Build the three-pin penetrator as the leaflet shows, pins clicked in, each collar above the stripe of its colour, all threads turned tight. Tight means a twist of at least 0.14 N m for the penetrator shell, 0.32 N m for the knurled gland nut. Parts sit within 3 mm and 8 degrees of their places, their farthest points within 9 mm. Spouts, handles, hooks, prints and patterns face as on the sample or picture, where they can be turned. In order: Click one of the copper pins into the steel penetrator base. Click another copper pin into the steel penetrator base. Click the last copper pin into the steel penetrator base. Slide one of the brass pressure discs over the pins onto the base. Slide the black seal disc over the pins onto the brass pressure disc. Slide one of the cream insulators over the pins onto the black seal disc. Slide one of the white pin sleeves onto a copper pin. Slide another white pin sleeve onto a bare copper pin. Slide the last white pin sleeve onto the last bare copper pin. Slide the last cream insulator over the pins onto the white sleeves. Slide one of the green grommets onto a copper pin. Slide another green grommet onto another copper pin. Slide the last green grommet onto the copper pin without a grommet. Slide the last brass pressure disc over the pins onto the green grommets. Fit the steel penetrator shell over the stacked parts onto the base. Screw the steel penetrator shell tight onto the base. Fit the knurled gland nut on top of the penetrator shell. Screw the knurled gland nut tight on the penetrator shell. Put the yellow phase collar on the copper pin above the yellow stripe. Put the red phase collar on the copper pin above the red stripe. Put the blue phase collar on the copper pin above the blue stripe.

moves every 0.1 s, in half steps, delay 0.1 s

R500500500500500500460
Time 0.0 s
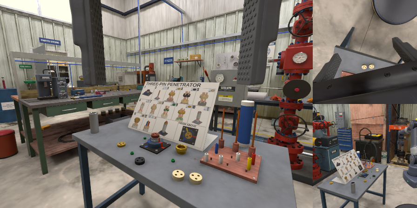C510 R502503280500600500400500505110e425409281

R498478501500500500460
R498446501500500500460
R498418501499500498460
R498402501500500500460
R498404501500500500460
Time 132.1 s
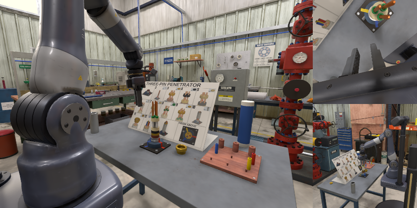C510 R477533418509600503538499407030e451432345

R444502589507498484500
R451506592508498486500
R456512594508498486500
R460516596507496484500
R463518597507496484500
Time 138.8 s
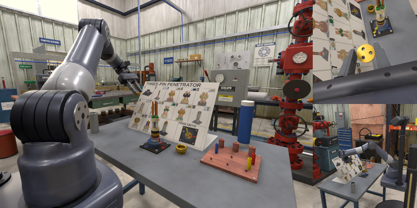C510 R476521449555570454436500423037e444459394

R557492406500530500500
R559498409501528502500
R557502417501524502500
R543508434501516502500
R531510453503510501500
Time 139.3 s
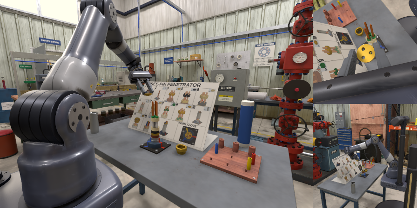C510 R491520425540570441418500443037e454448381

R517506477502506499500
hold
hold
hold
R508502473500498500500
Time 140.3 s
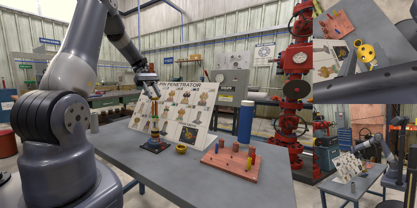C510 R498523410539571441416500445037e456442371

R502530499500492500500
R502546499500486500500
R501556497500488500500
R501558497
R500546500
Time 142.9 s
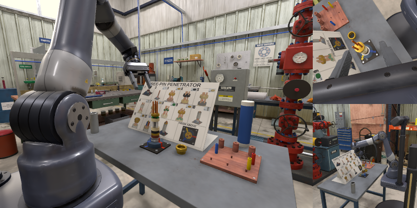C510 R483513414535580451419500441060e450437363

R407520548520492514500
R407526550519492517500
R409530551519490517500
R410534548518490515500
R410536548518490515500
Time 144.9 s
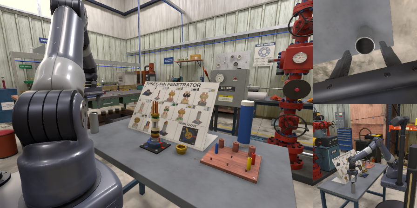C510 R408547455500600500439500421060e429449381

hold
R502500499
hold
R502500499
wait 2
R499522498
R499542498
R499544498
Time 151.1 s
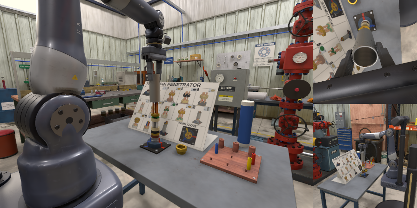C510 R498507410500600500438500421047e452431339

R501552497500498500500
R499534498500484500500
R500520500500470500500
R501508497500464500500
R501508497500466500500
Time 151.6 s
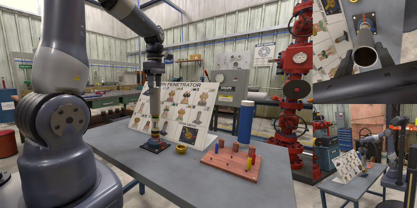C510 R498518410500600500451500413047e454432343

R500506500501480502500
hold
R499494498500498500500
hold
R501496497500498500500
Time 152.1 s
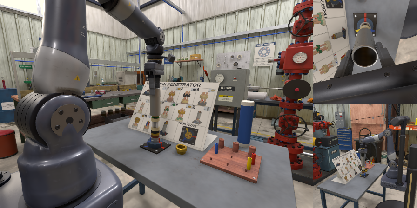C510 R498520410500600500463500407047e455432343

R501504497500486500500
R499514498500470500500
R499516498500464500500
R499512498500464500500
R501506497500464500500
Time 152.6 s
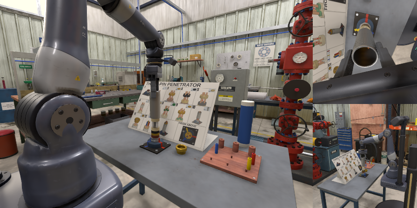C510 R498523410500600500484499401047e455432344

R501502497500466500500
R499498498500478500500
R500496500
hold
hold
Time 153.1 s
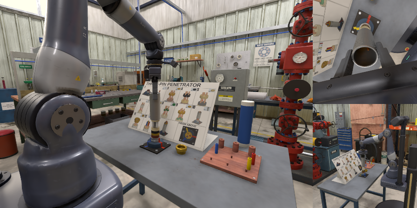C510 R498525410500600499504499400047e455432345

R499510498500486500500
R499524498500470500500
R499530498500464500500
R501528497500462500500
R501530497500462500500
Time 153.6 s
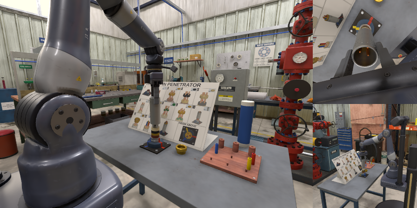C510 R498531410500600499525499403047e456433346

R501528497500464500500
R499528498500464500500
R499536498500464500500
R499530498500464500500
R499526498501466502500
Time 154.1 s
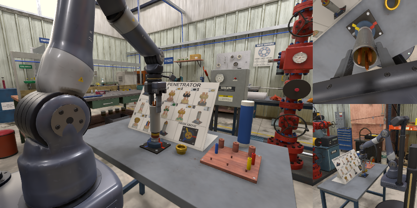C510 R498540410500600499557499418047e459434350

R499518498500478500500
R499508498
R499500498
hold
R500498500
hold
R500498500500508500500
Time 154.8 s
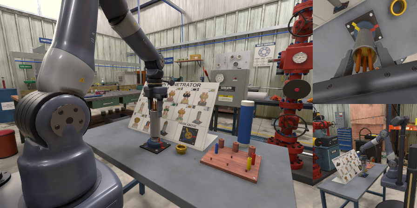C510 R498544409500600500567500426047e461435352

R500498500500548500500
R498498501500588500500
R498498501500608500500
R498498501500612500500
R498498501500614500500
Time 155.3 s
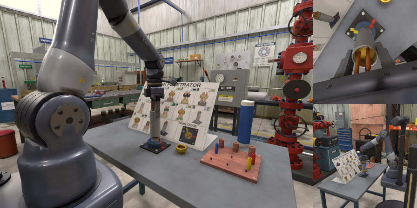C510 R498544409500600500530500405047e461435352

R498498501500612500500
R499498503500612500500
R499498503500612500500
R499498503500612500500
R499498503500614500500
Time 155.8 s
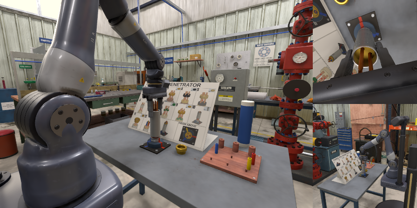C510 R498544409500600500426499433047e461435352

R499498503500612500500
R499498503500612500500
R499498503502610499500
R499498503502612499500
R499498503502614499500
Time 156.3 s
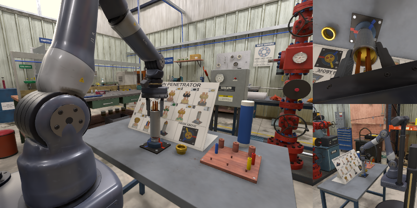C510 R498544409500600500404500529047e461435352

R501498502502612499500
R501498502502612499500
R501498502502612499500
R501498502502614499500
R501498502502612499500
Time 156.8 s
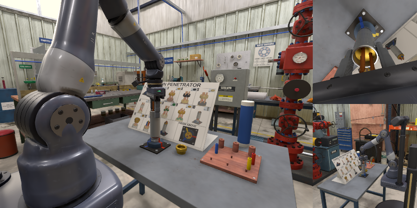C510 R498544409500600500477500597047e460435352

R501498502502610499500
R501498502502612499500
R501498502502612499500
R501498502502612499500
R501498502502614499500
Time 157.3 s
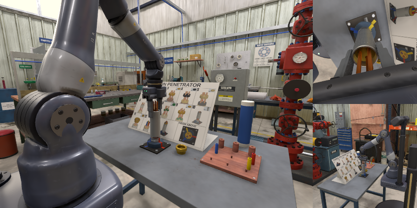C510 R498544409500600500572500570047e461435352

R501496502502612499500
R500496500502612499500
R500496500500604500500
R500496500500566500500
R500496500500524500500
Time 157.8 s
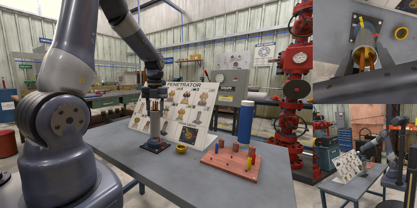C510 R498544409500600500597500475047e461435352

hold
hold
R500500500500500500510
hold
hold
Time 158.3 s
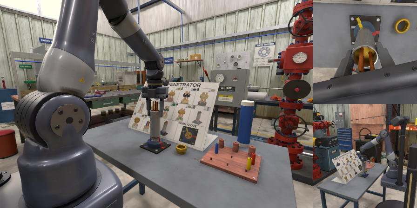C510 R498545409500600500594500465047e461435353

hold
R499500498500494500500
R499500498500454500500
R499500498500412500500
R502498499500392500500
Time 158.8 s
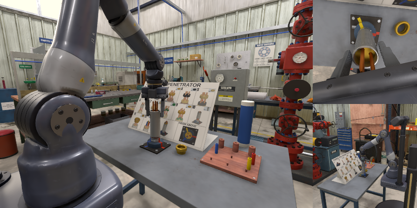C510 R498545410500600500598500479057e461435353

R502498499500390500500
R499500498500390500500
R499500498500388500500
R500498500500388500500
R502498499500390500500
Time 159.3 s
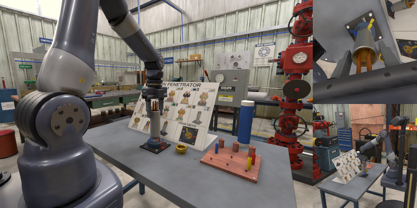C510 R498545410500600500568500573057e461435353

R499500498500388500500
R499500498500388500500
R499498498500390500500
R502498499500388500500
R502500499500390500500
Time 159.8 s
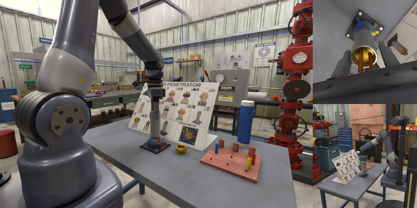C510 R498545410500600500471500596057e461435352

R499500498500390500500
R499500498500390500500
R499498498500390500500
R502498499500390500500
R502498499500388500500
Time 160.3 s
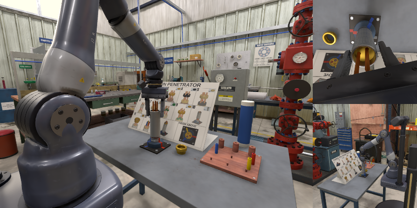C510 R498545410500600500403500524057e461435353

R499500498499390498500
R499500498499388498500
R499500498500388500500
R502500499500390500500
R502498499500392500500
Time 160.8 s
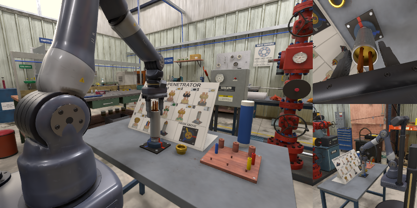C510 R498545410500600500431500427057e461435353

R499498498500390500500
R499500498500390500500
R499500498500388500500
R502498499500388500500
R502498499500398500500
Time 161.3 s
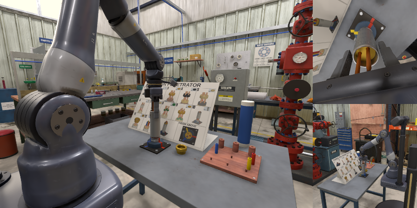C510 R498545410500600500517500402057e461435353

R501500497500436500500
R499500498
hold
R500498500500500500481
hold
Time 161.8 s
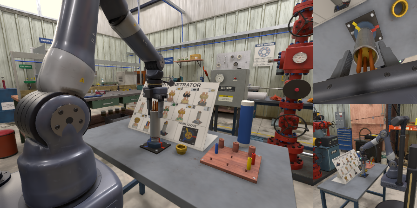C510 R498545410500600500570500429057e461435353

hold
hold
R497500499500508500500
R497500499502546499500
R497500499502588499500
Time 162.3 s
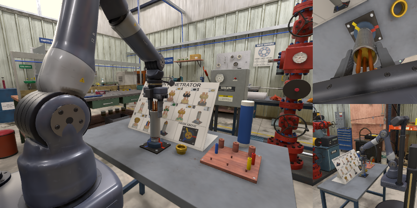C510 R498545409500600499569500427046e461435353

R497500499500608500500
R498500501500612500500
R498500501500614500500
R497500502500614500500
R497500502500612500500
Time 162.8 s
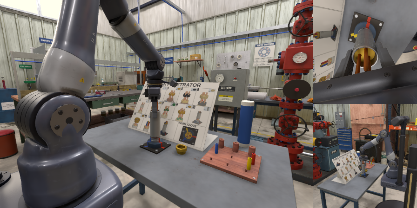C510 R498545409500600499492499400046e461435353

R497500504500610500500
R497500504500612500500
R497500504502612499500
R497500504502614499500
R500500504502612499500
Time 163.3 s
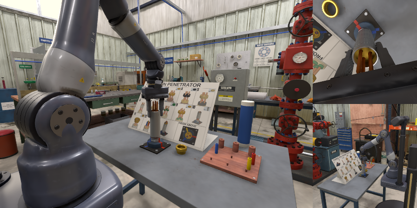C510 R498545409499600500406499466046e461435352

R500500504502614499500
R500500504502614499500
R500500504502610499500
R500500504502610499500
R502500503502614499500
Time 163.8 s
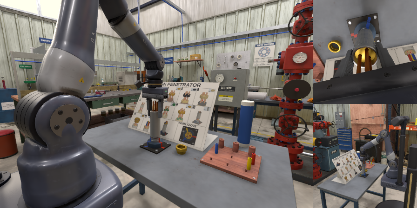C510 R497545409499600500423500564046e461435352

R502500503502614499500
R502500503502612499500
R502500503502612499500
R504500503502612499500
R503500501500612500500
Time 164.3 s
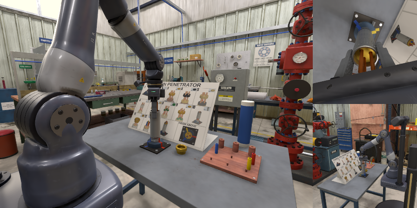C510 R497545409500600500517500599046e461435353

R503500501500612500500
R503500501500612500500
R502500499500612500500
R502500499500612500500
R502500499500612500500
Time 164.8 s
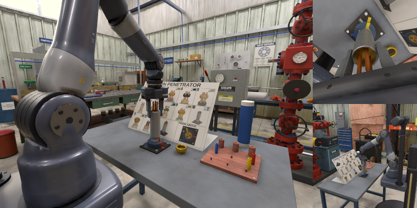C510 R498545409500600500594500535046e461435353

R500500500500602500500
R500500500500566500500
hold
hold
hold
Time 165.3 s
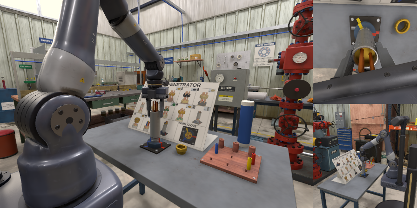C510 R498545409500600500594500465046e461435353

R499498498500500500510
hold
hold
hold
R500500500500474500500
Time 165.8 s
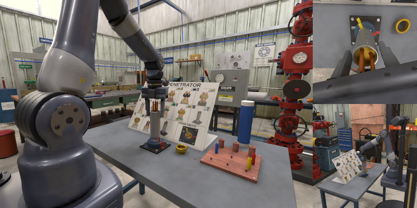C510 R498545409500600500594500465056e461435353

R500500500500430500500
R502500499500400500500
R501500497500392500500
R501500497500388500500
R499498498500388500500
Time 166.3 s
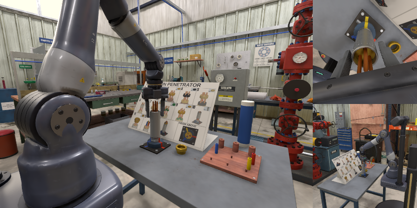C510 R498545409500600500592500539056e461435353

R500498500500390500500
R500498500500388500500
R499500498500388500500
R499500498500388500500
R502500499500390500500
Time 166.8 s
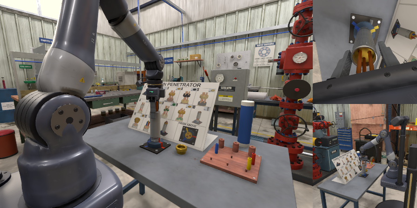C510 R498545410500600500512500599056e461435353

R502498499500390500500
R499498498500390500500
R499500498500390500500
R499500498500388500500
R501500497500388500500
